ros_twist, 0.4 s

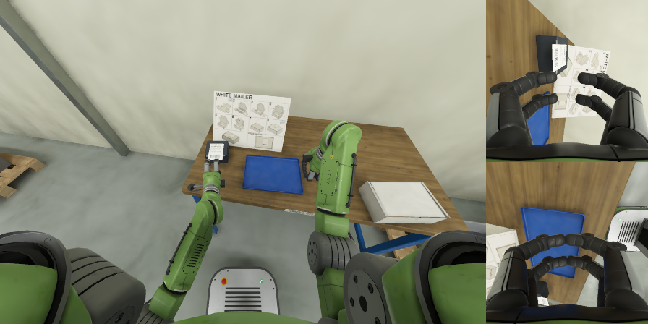R 492 -274 170, 21 0 -98, -98 1 -21, 0, tips 18 -8 130, 18 5 130, -18 7 130, -18 -6 130. L 531 126 151, 94 8 -32, 31 3 95, 27, tips 18 21 131, 18 -21 131, -18 -21 131, -18 21 130. Base. Head 0 52. Camera 107 -3 728, 62 0 -79, 0 -100 0

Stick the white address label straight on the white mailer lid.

right_twist: {linear: {x: 0.000, y: 0.002, z: 0.001}, angular: {x: 0.00, y: 0.00, z: 0.00}}
right_gripper: {position: 0.000}
right_thumb: {thumb_x: 0.000, thumb_y: 0.000, thumb_z: 0.000}
right_index: {index_x: 0.000, index_y: 0.000, index_z: 0.000}
right_middle: {middle_x: 0.000, middle_y: 0.000, middle_z: 0.000}
right_ring: {ring_x: 0.000, ring_y: 0.000, ring_z: 0.000}
left_twist: {linear: {x: 0.087, y: 0.019, z: -0.089}, angular: {x: 0.00, y: -0.09, z: -0.11}}
left_gripper: {position: 0.026}
left_thumb: {thumb_x: 0.000, thumb_y: 0.000, thumb_z: 0.000}
left_index: {index_x: 0.000, index_y: 0.000, index_z: 0.000}
left_middle: {middle_x: 0.000, middle_y: 0.000, middle_z: 0.000}
left_ring: {ring_x: 0.000, ring_y: 0.000, ring_z: 0.000}
cmd_vel: {linear: {x: 0.000, y: 0.000}, angular: {z: 0.000}}
head: {pan: 0.00, tilt: 0.00}
